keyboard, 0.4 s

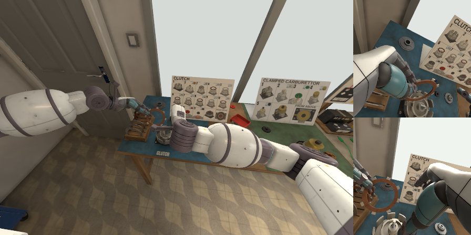R -29 457 425, -28 86 42, 25 -36 90, 80, tips 22 -10 153, 22 127 154, 9 54 93. L -168 460 488, 81 58 -12, 18 -43 -89, 0, tips 21 -50 153, 28 -68 154, 6 -68 154. Base. Head 6 46. Camera 647, 0 72 70, 100 0 0

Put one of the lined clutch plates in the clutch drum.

R> f1 w1 L> d27 f9 s19 k13 q8 l3
